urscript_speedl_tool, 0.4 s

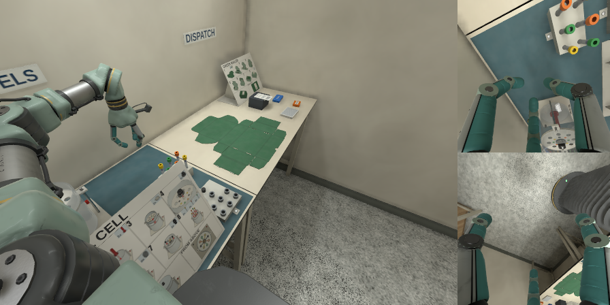R 541 202 -95, 0 100 0, -84 0 54, 142, tips 0 -82 147, 71 41 147, -71 41 147. L -371 440 585, -2 100 2, 92 3 -40, 38, tips 0 27 146, 23 -13 146, -24 -14 147. Base. Head 33 40. Camera 1503, 0 65 76, 100 0 0

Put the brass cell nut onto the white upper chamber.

speedl(in_tool([0.000, 0.000, 0.000, 0.00, 0.00, 0.00]), a=5) # right
rq_move(0) # right
set_thumb([0.000, 0.000, 0.000]) # right
set_index([0.000, 0.000, 0.000]) # right
set_middle([0.000, 0.000, 0.000]) # right
speedl(in_tool([-0.150, -0.175, 0.039, 0.04, 0.01, -0.14]), a=5) # left
rq_move(187) # left
set_thumb([0.000, 0.000, 0.000]) # left
set_index([0.000, 0.000, 0.000]) # left
set_middle([0.000, 0.000, 0.000]) # left
set_base([0.000, 0.000, 0.000])
set_head([0.00, 0.00])
